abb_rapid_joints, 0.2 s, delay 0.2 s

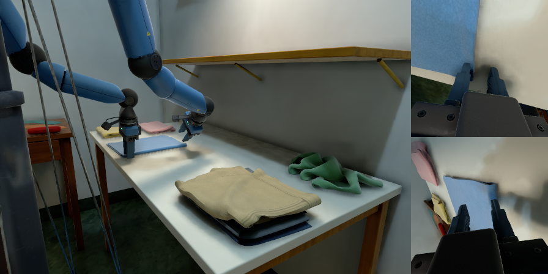R joints 28 10 57 54 -61 -8, 537 -278 65, 55 52 -66, -46 -47 -75, 36. L joints -52 15 56 -9 -72 8, 363 -95 24, 11 10 -99, -73 -67 -16, 30. Torso joints 837. Base. Camera -582 -568 350, 95 16 -25, 17 -99 0
T_ROB_R: MoveAbsJ [27.9,10.1,57.1,54.3,-61.3,-8.0], vmax, fine, tool0;
T_ROB_R: g_MoveTo 36.5;
T_ROB_L: MoveAbsJ [-52.4,15.5,56.0,-9.3,-72.4,7.6], vmax, fine, tool0;
T_ROB_L: g_MoveTo 30.1;
Set_torso [836.5];
Set_base [0.0,0.0,0.0];

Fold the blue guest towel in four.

T_ROB_R: MoveAbsJ [26.1,9.8,63.4,45.0,-68.4,-12.6], vmax, fine, tool0;
T_ROB_R: g_MoveTo 41.5;
T_ROB_L: MoveAbsJ [-51.6,12.1,67.5,-6.9,-79.5,5.2], vmax, fine, tool0;
T_ROB_L: g_MoveTo 33.1;
Set_base [0.1,0.0,0.0];
